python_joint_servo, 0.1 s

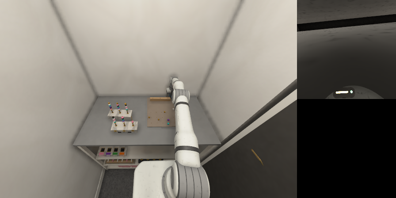R joints 9 77 35 0 67 -8, 805 -120 872, 0 0 -100, -2 -100 0, 15. Torso joints 581. Base. Camera 6 148 1617, 72 -2 -69, -3 -100 0
arm.servo_j([0.158, 1.350, 0.614, -0.005, 1.177, -0.135])
arm.gripper.move(0.015)
torso.move(0.581)
base.move(0.000, 0.000, 0.000)

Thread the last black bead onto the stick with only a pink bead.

arm.servo_j([0.158, 1.309, 0.639, -0.005, 1.192, -0.135])
arm.gripper.move(0.013)
